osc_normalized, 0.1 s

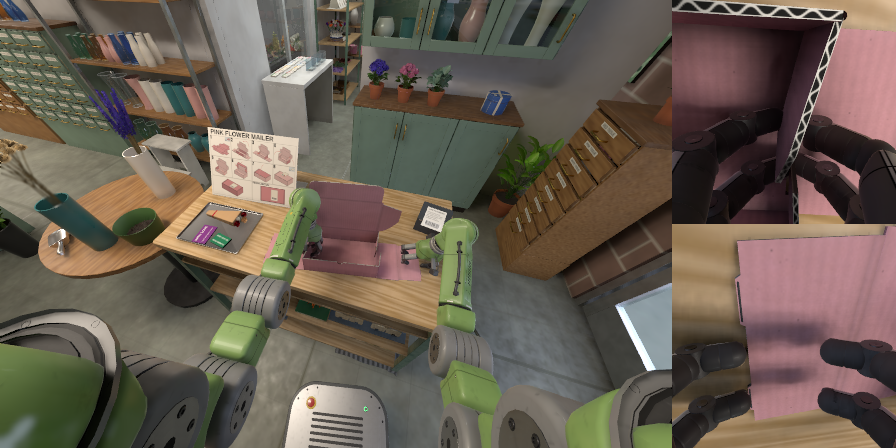R 572 -239 10, 21 24 -95, -2 97 24, 44, tips 18 -30 131, 18 30 131, -18 30 131, -18 -30 130. L 576 147 17, -2 1 -100, 0 100 1, 0, tips 19 6 145, 18 -7 145, -18 -1 142, -18 12 146. Base. Camera 106 7 732, 65 6 -76, 9 -100 0

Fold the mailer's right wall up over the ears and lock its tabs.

[-0.001, 0.022, 0.003, 0.000, 0.000, 0.000, 0.29, 0.000, 0.000, 0.000, 0.000, 0.000, 0.000, 0.000, 0.000, 0.000, 0.000, 0.000, 0.000, 0.000, 0.000, 0.000, 0.000, 0.000, 0.000, 1.00, 0.000, 0.000, 0.000, 0.000, 0.000, 0.000, 0.000, 0.000, 0.000, 0.000, 0.000, 0.000, 0.000, 0.000, 0.000]
